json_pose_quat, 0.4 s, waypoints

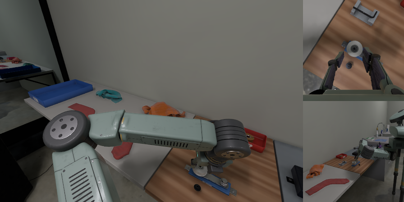R 608 -98 87, 42 3 -91, 12 -99 3, 53. Base. Camera 245 18 523, 87 18 -46, 20 -98 0
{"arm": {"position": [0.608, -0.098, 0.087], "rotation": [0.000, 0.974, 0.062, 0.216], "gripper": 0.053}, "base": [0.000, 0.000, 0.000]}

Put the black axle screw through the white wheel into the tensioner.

{"arm": {"position": [0.599, -0.095, 0.088], "rotation": [-0.001, 0.963, 0.210, 0.167], "gripper": 0.027}}
